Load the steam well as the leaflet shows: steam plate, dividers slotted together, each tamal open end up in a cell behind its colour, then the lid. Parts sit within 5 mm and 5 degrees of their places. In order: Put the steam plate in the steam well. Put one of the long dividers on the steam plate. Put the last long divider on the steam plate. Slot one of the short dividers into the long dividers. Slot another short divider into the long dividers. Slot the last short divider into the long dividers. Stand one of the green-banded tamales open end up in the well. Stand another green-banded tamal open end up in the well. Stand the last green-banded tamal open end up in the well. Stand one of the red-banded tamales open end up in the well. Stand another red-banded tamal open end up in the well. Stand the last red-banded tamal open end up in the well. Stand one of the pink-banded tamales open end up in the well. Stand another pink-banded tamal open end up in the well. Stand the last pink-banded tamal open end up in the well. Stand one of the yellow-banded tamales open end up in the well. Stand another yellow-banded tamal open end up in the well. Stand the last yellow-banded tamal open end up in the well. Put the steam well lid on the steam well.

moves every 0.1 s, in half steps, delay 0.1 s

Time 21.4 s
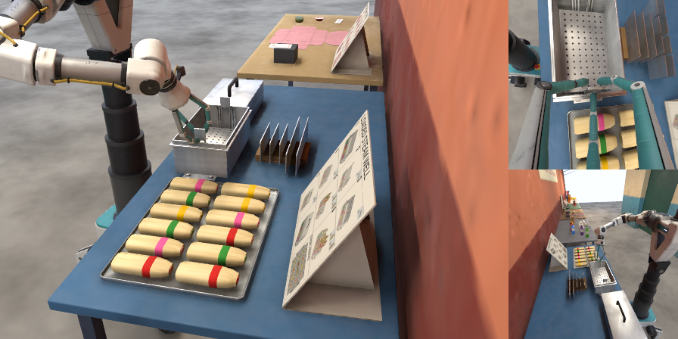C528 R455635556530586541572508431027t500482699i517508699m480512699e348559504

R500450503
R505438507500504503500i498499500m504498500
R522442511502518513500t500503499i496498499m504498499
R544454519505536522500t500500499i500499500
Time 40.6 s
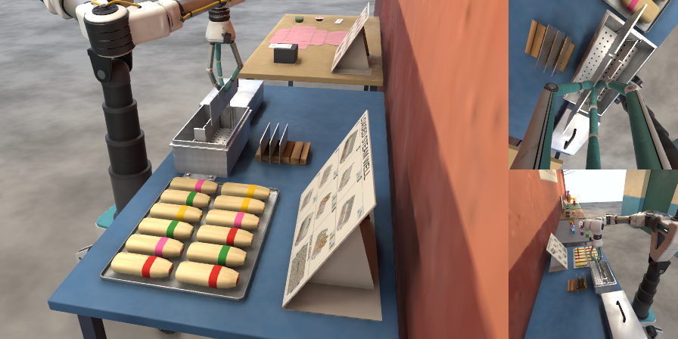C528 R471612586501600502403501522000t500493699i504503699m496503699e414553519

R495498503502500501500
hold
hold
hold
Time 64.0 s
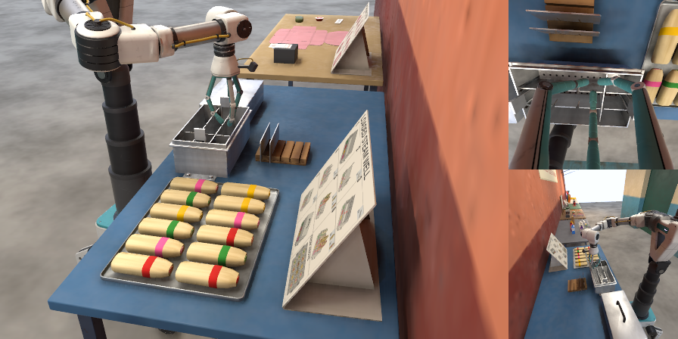C528 R476634576500600501434501425021t500483699i515508699m485508699e408560517

R551496517500546500500
R552498516500546500500
R552500516498546499500
R551500517498546499500
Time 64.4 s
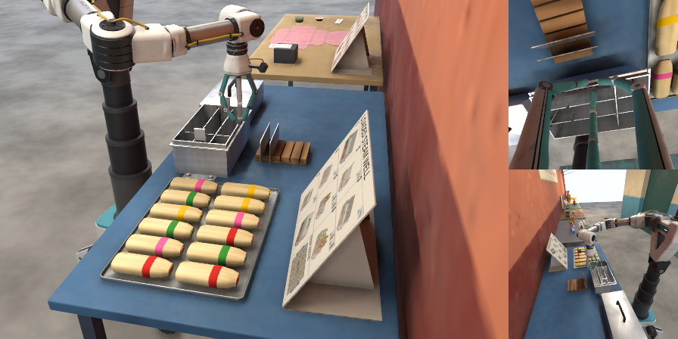C528 R484634578500600501416500446021t500483699i515508699m485508699e415561522

R551502517498548499500
R551502517498548499500
R551506517498546499500
R551506517498546499500
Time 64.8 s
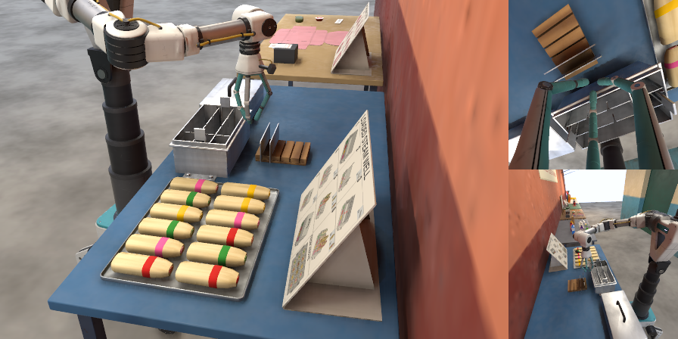C528 R493634580500600501404500471021t500483699i515508699m485508699e422562528

R551510517500546500500
R551512517500546500500
R551518517500546500500
R549524516498544499500
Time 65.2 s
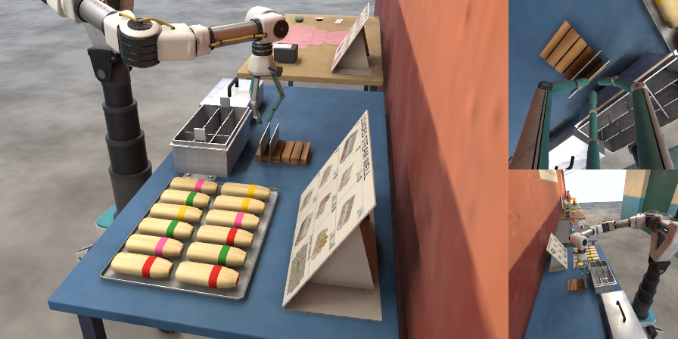C528 R502636583500600501400500497021t500483699i515508699m485508699e428563534

R539530513498536499500
R526530509498524499500
R513522506
R505510504498506499500
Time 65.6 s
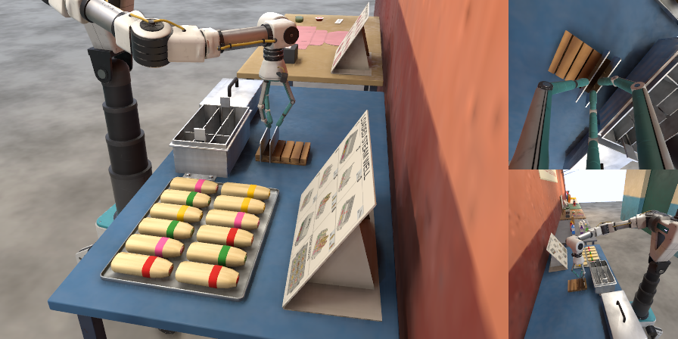C528 R510641585500600500402500519021t500483700i515508699m485508699e432565540

hold
hold
hold
R497508500
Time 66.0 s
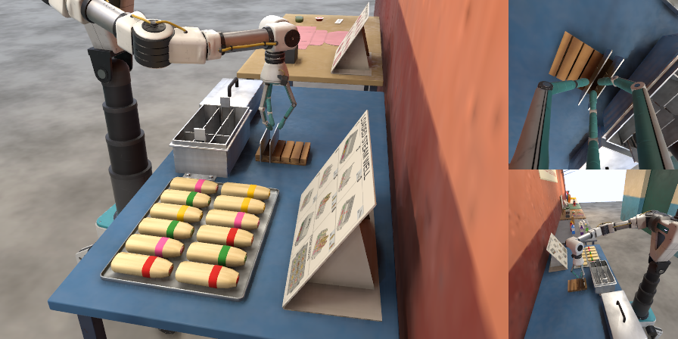C528 R510643585500600500402500522021t500483699i515508699m485508699e433566541

R497518500501500498500
R496532502
R497538503
R497536503
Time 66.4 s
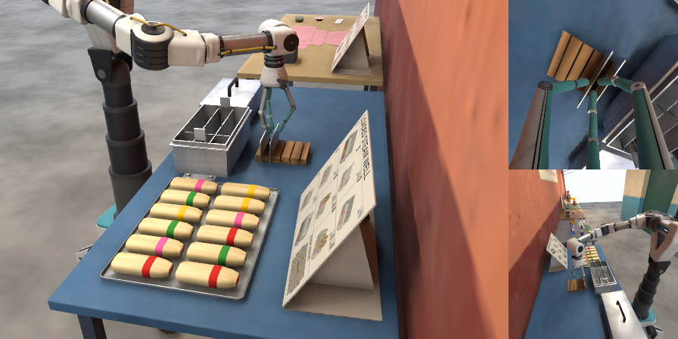C528 R510647585501600500402500522021t500483700i515508699m485508699e432568541

R497528503
hold
R499506502
hold
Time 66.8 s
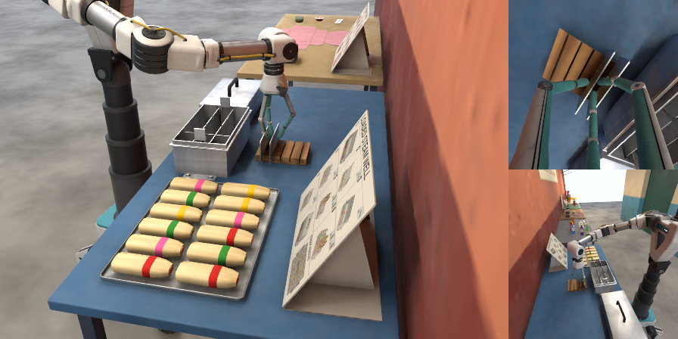C528 R510651585500600500402500522021t500483699i515508699m485508699e432570542

Rt500503500i498499500m502499500
Rt500505500i496498500m504498500
Rt500505500
Rt500505500i496498500m504498500
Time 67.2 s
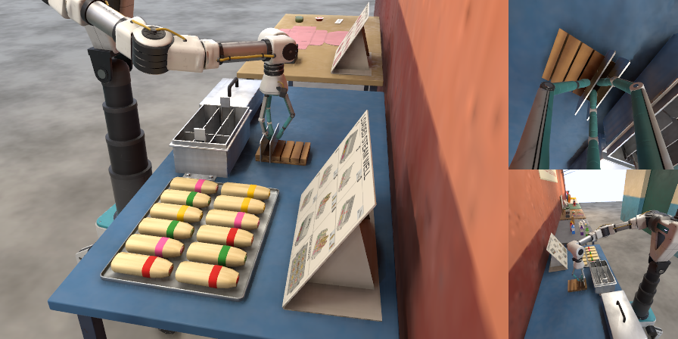C528 R510651585501600500402501522012t500488699i511507699m489506699e432570542

Rt500505500i496498500m504498500
Rt500505500i496498500m504498500
Rt500505500i496498500m504498500
Rt500500499i496497500m499500500
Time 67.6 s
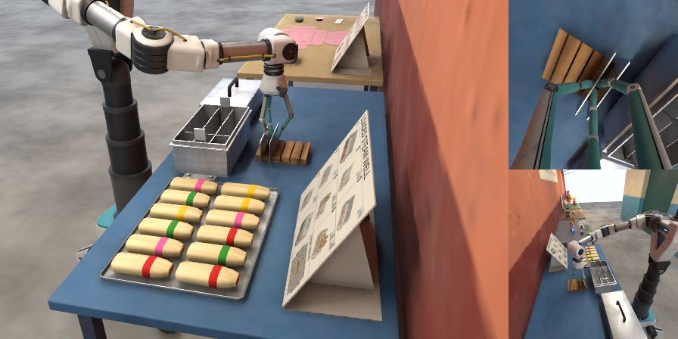C528 R510651585501600500402501522005t500492700i508505700m492505700e432570542

Ri496496500
Rt500503499i499498499m501498499
Rt500510497i493495496m510494496
Rt500516495i485491492m517490493
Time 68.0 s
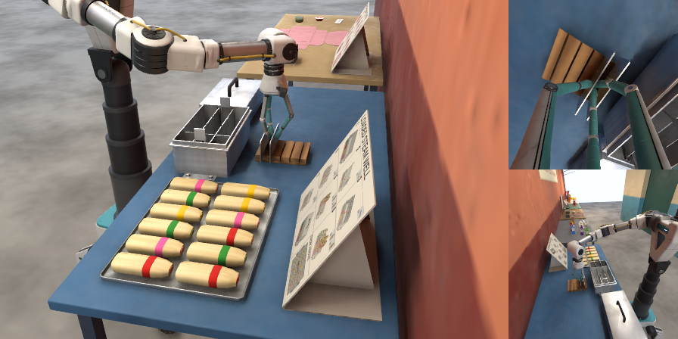C528 R510651585501600500402501522003t500492700i506504700m492505699e432570542

Rt500518493i480487490m519487491
hold
hold
R499482504i482487490
R497462503
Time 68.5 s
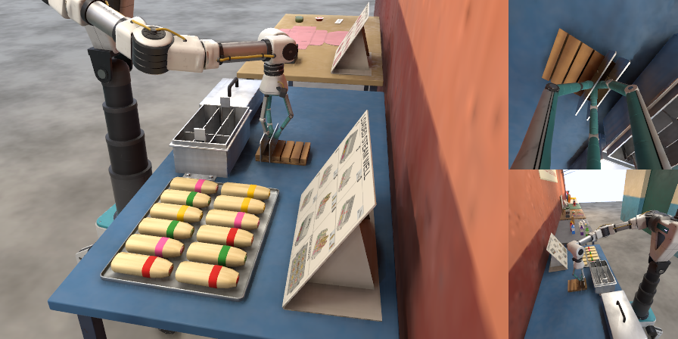C528 R510651585501600500402501522000t500494699i504504699m495504698e432570542

R496428502500496500500
R490402502500490500500
R476392503500478503500
R465400504500466503500i483486491m516487492
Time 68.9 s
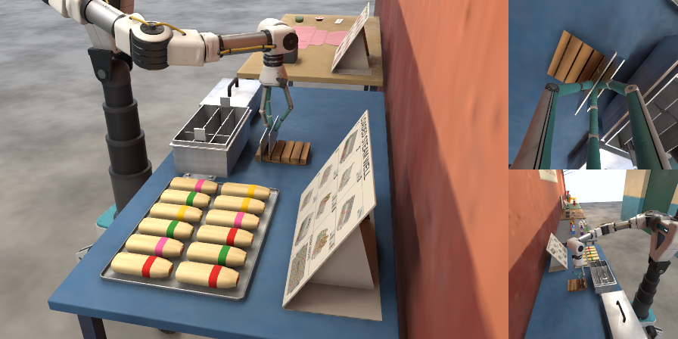C528 R509642585501600500402501520000t500494699i504504699m495504698e432566540

R452420507502456504500
R451438505502452504500
R448452505502452504500
R448460505500450503500
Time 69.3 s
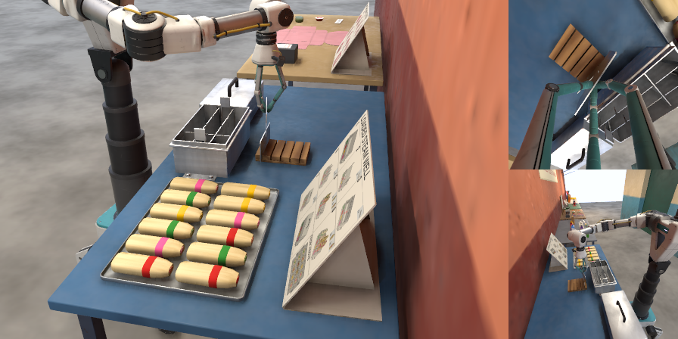C528 R503628585499600501400499498000t500494699i504504699m495504698e430560535

R448468505500450503500
R448472505502450504500
R448476505502452504500
R449478504502452504500
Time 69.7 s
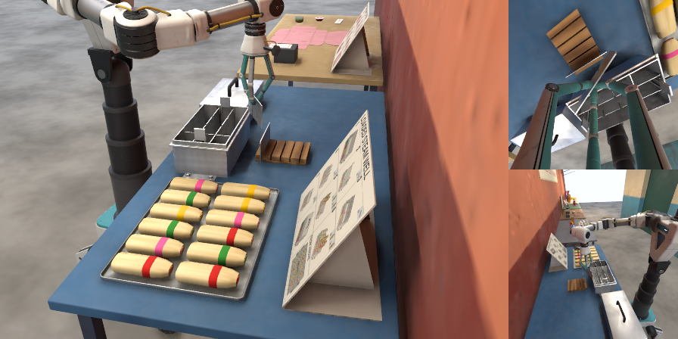C528 R494622586498600501405498469000t500494699i504504699m495504698e426557530

R449482504503452503500t500517493i484485491m516486492
R448484505503450503500
R448490505503450503500
R448492505503450503500
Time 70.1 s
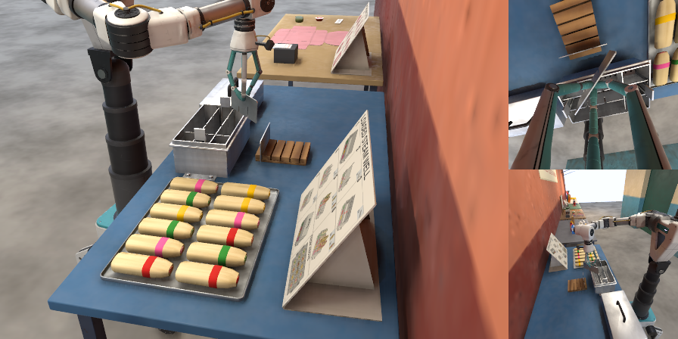C528 R486619586496600502417498444000t500494699i504503699m495503698e423556526

R448494505503452503500
R448496505505452504500
R448498505505452504500
R449500507505452504500
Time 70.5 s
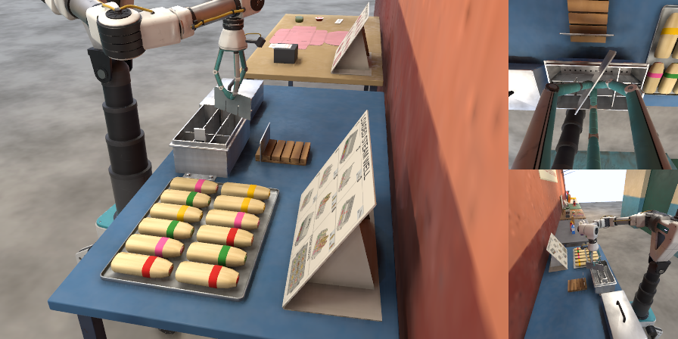C528 R477618587494600502437498423000t500494699i504503699m495503698e419556523

R449502507503452503500
R451504505503452503500
R454506505503454503500
R459506505504462501500
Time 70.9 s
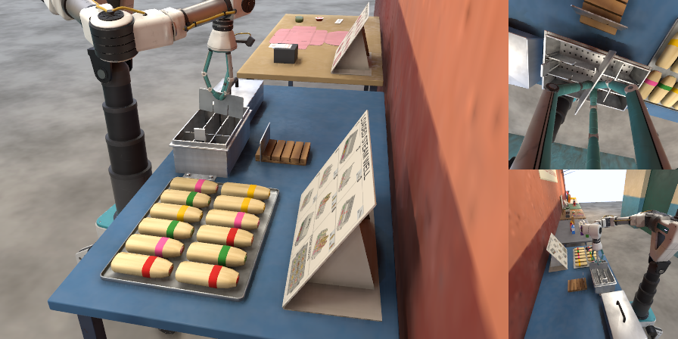C528 R467619587492600502464499407000t500494699i504503699m495503698e414556520

R473504504503476503500
R486502504502488501500t501518493i485485492m515486492
hold
hold
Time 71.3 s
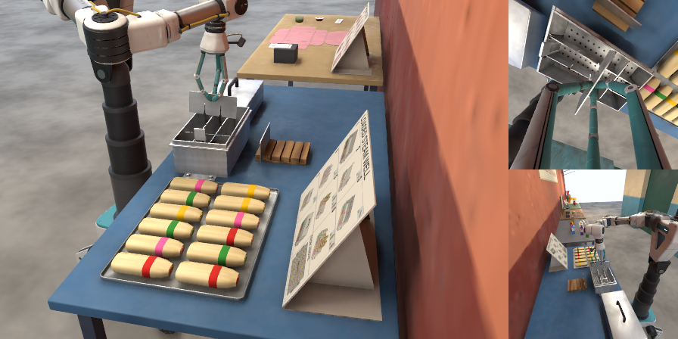C528 R463620588491600503477501403000t500494699i504503699m495503698e413557519

hold
hold
R499510502501500498500
R497522500
R498530499503498500500
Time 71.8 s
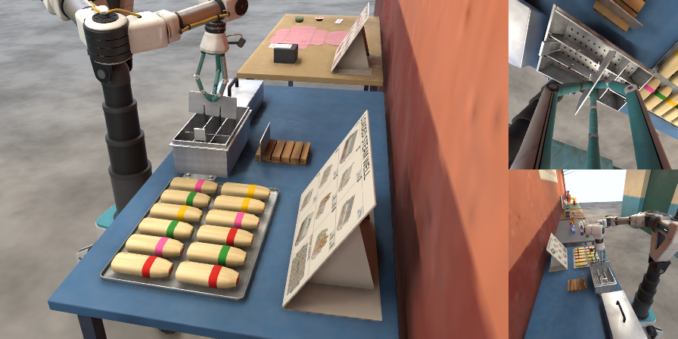C528 R463620588491600503478501402000t500494699i504503699m495503698e413557519

R501528498t501518492m514486492
R504524501501500498500
R504520501
R500520503500500494500
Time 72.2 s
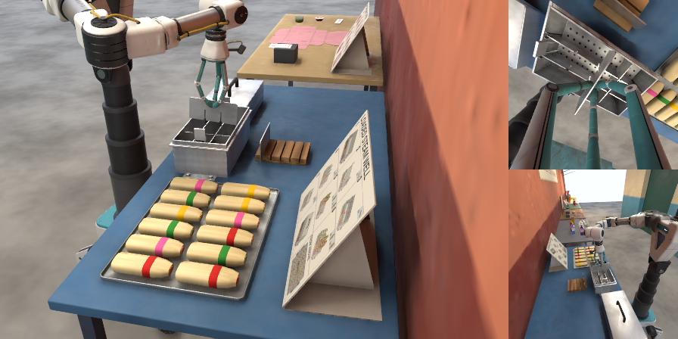C528 R464626587491600504479502402000t500493699i504503699m495503698e411559519

R496520502498500493500
R492522503498500490500
R490522505498500490500
R492530506498500490500
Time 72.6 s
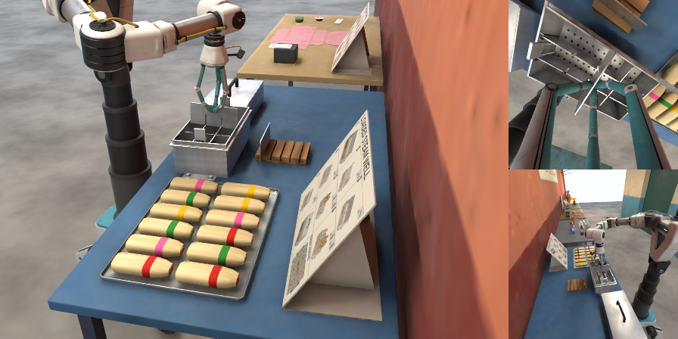C528 R464629587494600503479502402000t500493699i504503699m495503698e409561518

R493538505498500493500t501519493i486485492m513486493
R495548503
R497554503500500497500
R497554503
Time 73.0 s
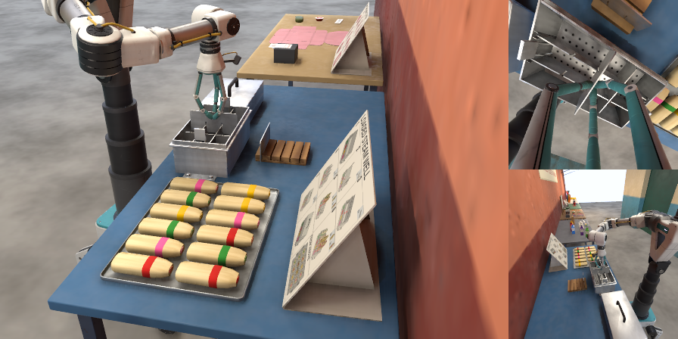C528 R463636587499600502479502402000t500493699i504503699m495503698e407564517

R500548503
R499534502
R499522502
hold
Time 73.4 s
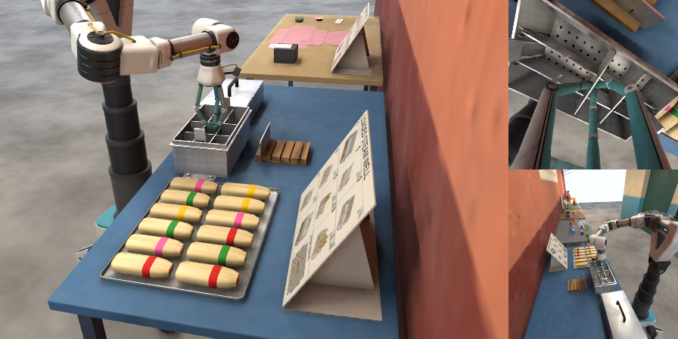C528 R463644587499600503479502402000t500493699i504503699m495503699e406567518

hold
hold
Rt501515494i490489494m509490495
R500498503t500505498i497496498m503497498
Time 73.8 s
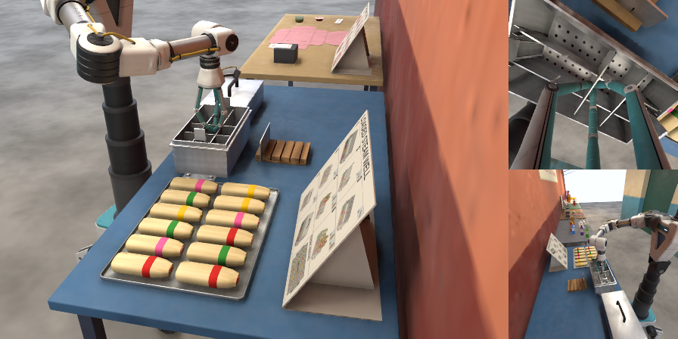C528 R463646587500600503479502402000t500493699i503503699m495502699e406568518

Rt500499500i501500500m499500500
Rt500499500i501501500m499501500
Rt500499500i502501500m499501500
R500496503t500498500i503501500m498501500
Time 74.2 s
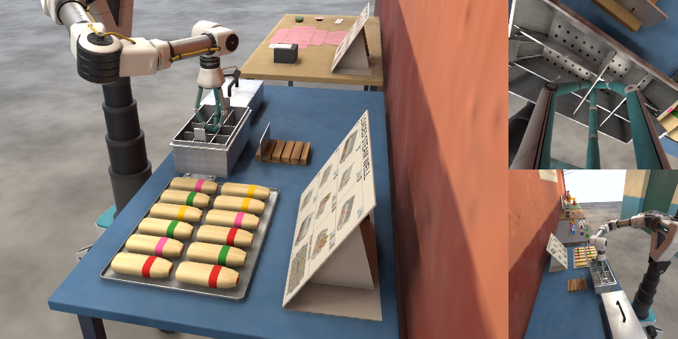C528 R463645587500600502479502402002t500490700i504504699m493504699e406568518

R499484502t500495499i508503500m495502500
R500470503t500493500i512505501m492505501
R503456503500504500500t500496500i513505501m493504501
R509448502499510502500m497502500
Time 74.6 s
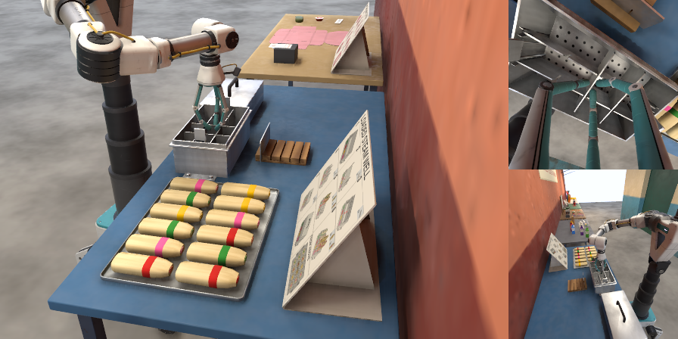C528 R463643587500600503479502402018t500484699i513508699m487507699e406567518

R520452504499524502500i503501501e516476500
R529462503499536502500i498499500
R537474503499544502500i497499500
R540480503499546502500
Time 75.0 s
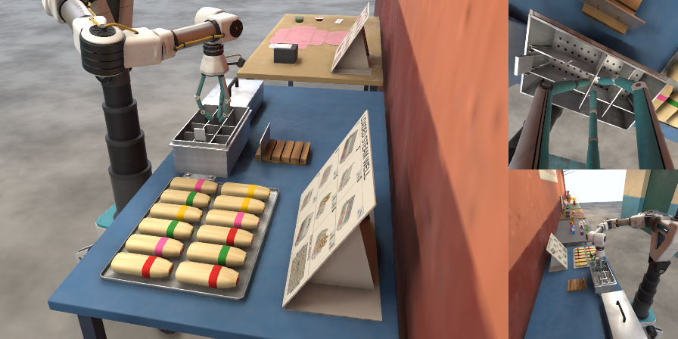C528 R466636587499600502465502406021t500484699i516509700m486508699e409564518

R541484501499546502500
R541488501498546499500
R541490504498546499500
R540492503498546499500
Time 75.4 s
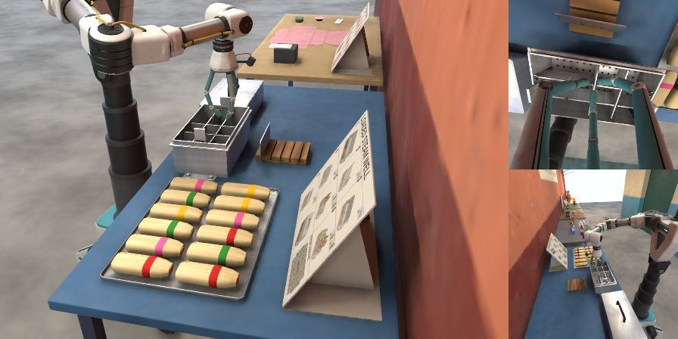C528 R473633587499600502441501419020t500484699i515508699m486508699e413563521

R540492503497548500500
R540494503497548500500
R540496503497548500500
R540498503500546500500
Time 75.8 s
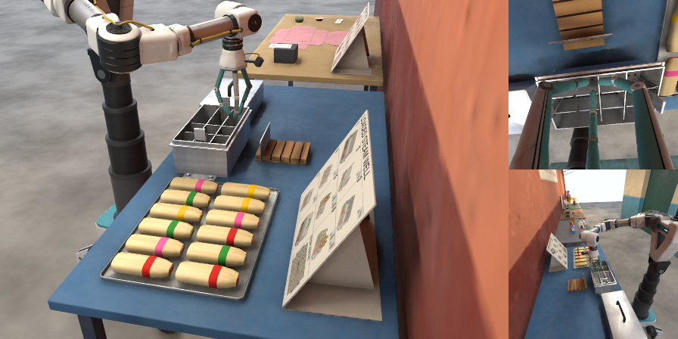C528 R480633587499600501421500438020t500484699i515508699m486508699e417563524

R541500501500546500500
R541500501500546500500
R540502503498548499500
R540502503498548499500
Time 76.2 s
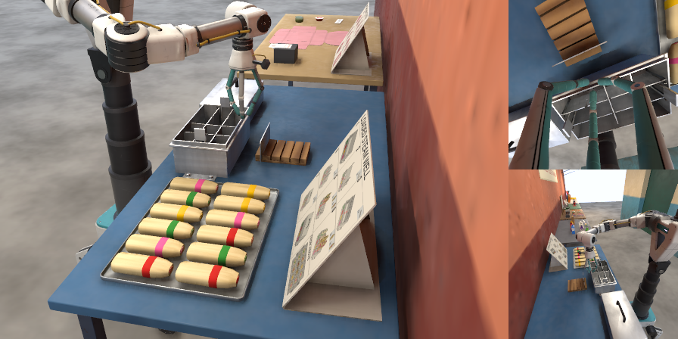C528 R487633587499600501408500462020t500484699i515508699m486508699e421564527

R540506503498546499500
R540508503497546500500
R540512503497546500500
R540514503498546499500
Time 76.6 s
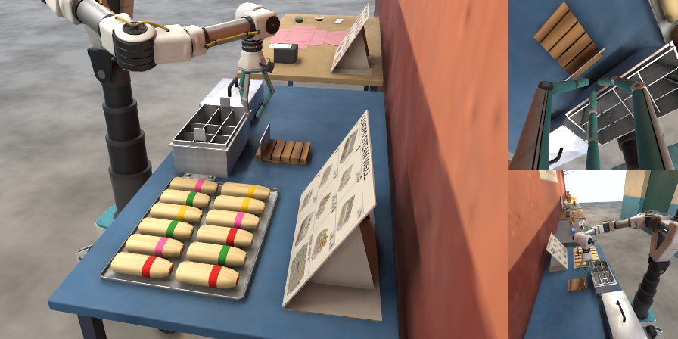C528 R494634587499600501401499488020t500484699i515508699m486508699e425565531

R540522503498546499500
R538532501498544499500
R529538503498534499500
R517538501498522499500
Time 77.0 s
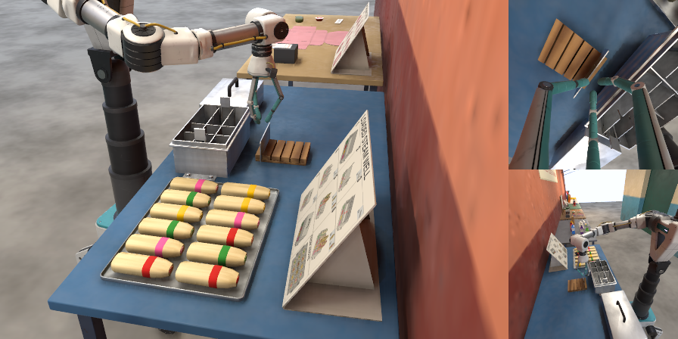C528 R501639587499600500401499515020t500484699i515508699m486508699e428567536

R506526502
hold
hold
hold
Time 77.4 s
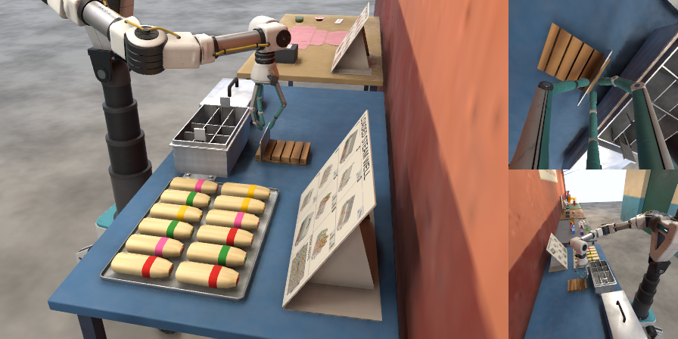C528 R503643587500600500402500522020t500484699i515508699m486508699e429569538

R499506502
R499518502500502500500
R497530500
R499536502
R499532502
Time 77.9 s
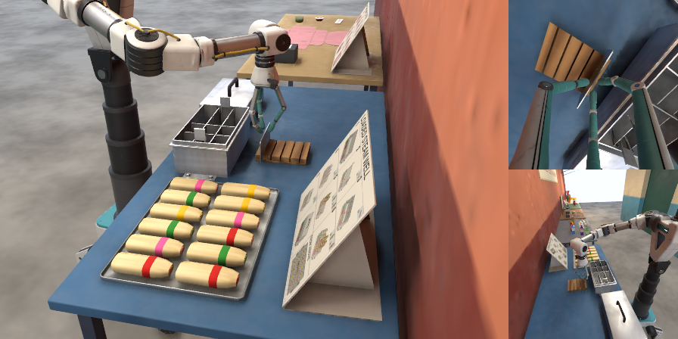C528 R503646586499600500403499522020t500484699i515508699m486508699e429570538

R497526503
hold
hold
hold
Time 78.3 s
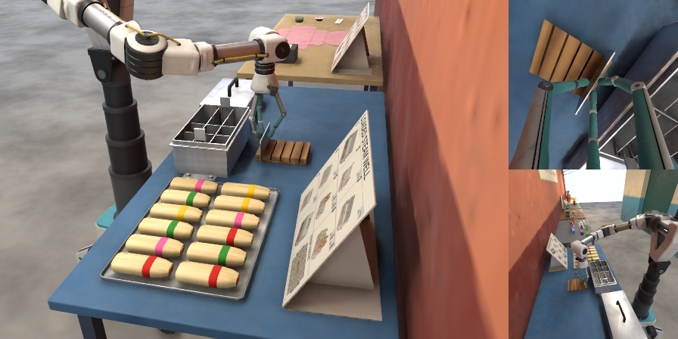C528 R503651586499600500403499522020t500484699i515508699m486508699e428572539

Rt500503500i498499500m502499500
Rt500505500i496498500m503498500
Rt500505500i496498500m503498500
Rt500505500i496497500m503498500
Rt500505500i496497500m503498500
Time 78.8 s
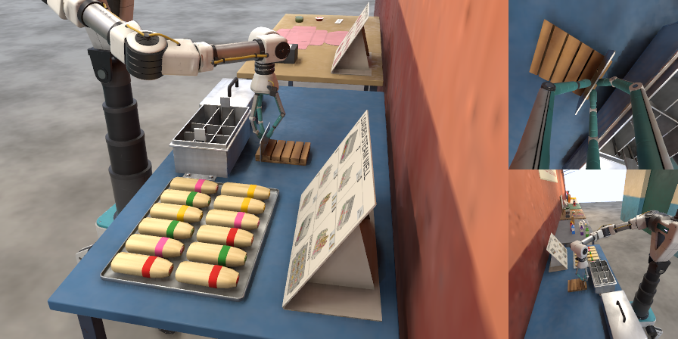C528 R503651586500600500403500522011t500489699i511506699m489506699e428572538

Rt500505500i496498500m503498500
Rt500501500i499500500m504498501
Rm504498500
Rt500499500m505497500
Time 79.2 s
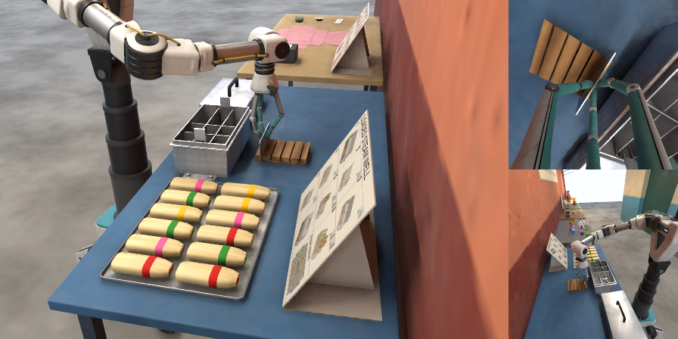C528 R503651586500600500403500522006t500492700i508505700m491505700e428572538

Rm505496500
Rt500508497i492495496m508495496
Rt500514494i484490493m514491492
Rt500518492i480488490m519488489
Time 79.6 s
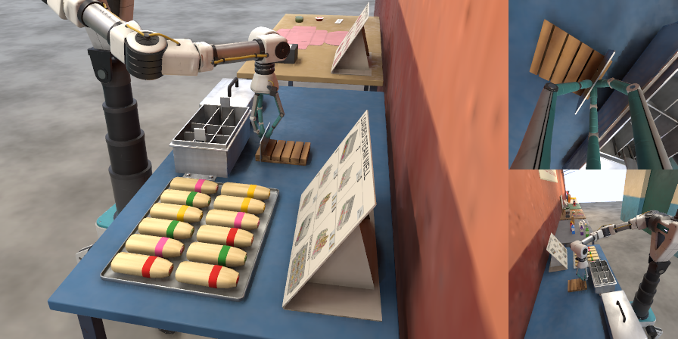C528 R503651586500600500403500522002t500491700i507504699m496503700e428572538

Rt500516493
Rt500515494
Ri482489492m517488491
hold
hold
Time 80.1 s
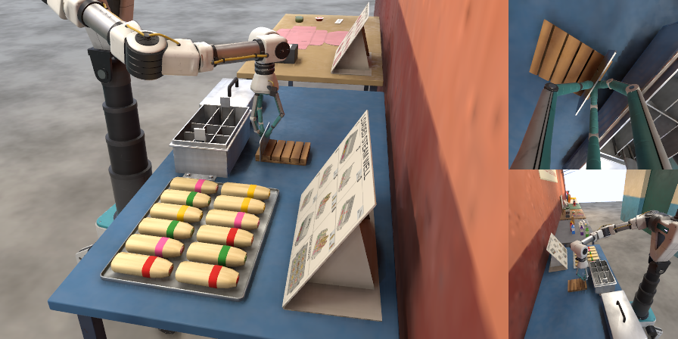C528 R503651586500600500403500522000t500494698i504504698m496504699e428572538

R499482502
R499464502
R496430505498496499500
R489404507500490500500
R480392512500478500500
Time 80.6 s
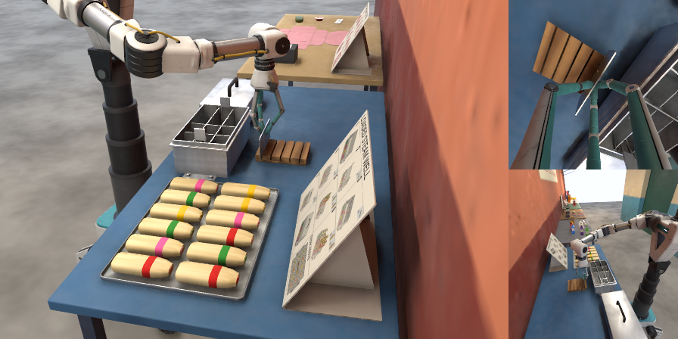C528 R503646586500600500402500522000t500494698i504504698m496504699e428570538

R470394517502464501500
R463410521500456503500
R461424522500452503500
R461438522500452503500
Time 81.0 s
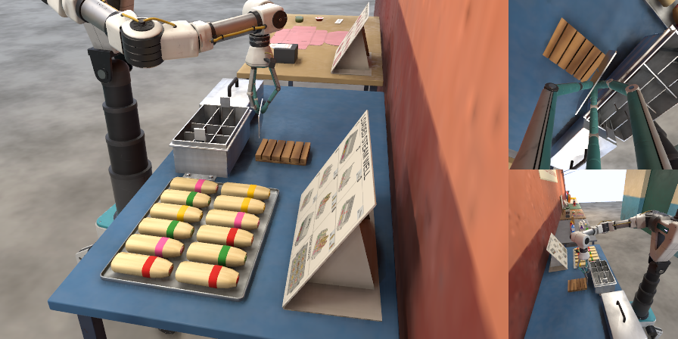C528 R499629588500600500400500505000t500494698i504504698m496504699e428563534

R459446520500450503500
R461454522500450503500
R461460522500450503500
R461468522502452504500
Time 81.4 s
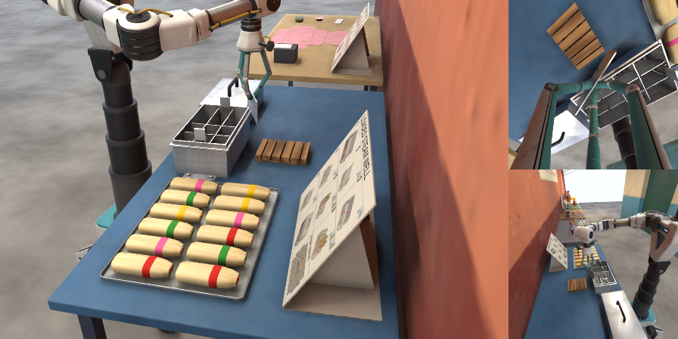C528 R491619592499600500404499473000t500494698i504504698m496504699e428558532

R461472522502452504500
R459478520502452504500
R459484523500450503500
R459488523502450501500e495482490
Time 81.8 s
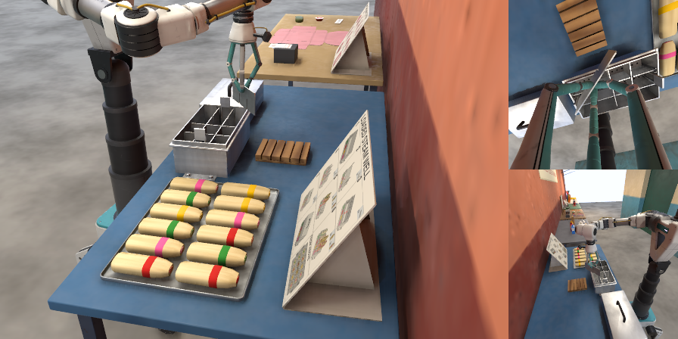C528 R485615595497600500413498450000t500494698i504504698m496504699e427556531

R459492523503450503500e493474486
R461496522503452503500
R459502520503452503500
R461508522503452503500
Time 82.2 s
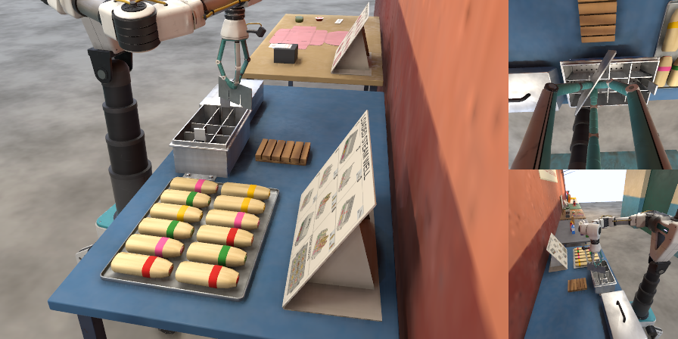C528 R478614598496600500434497425000t500494698i504504698m496504699e427553529

R461512522503452503500
R461516522503450503500
R461520522503452503500
R465522520503456503500
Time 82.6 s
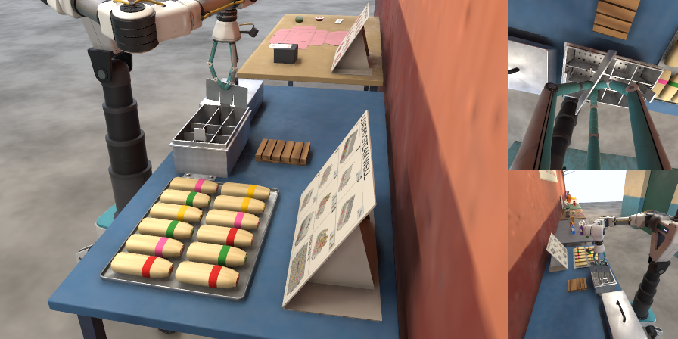C528 R472616601495600501455498411000t500494698i504504698m496504699e426554529

R469520518503462503500
R480514512502476501500
Rm518489491
hold
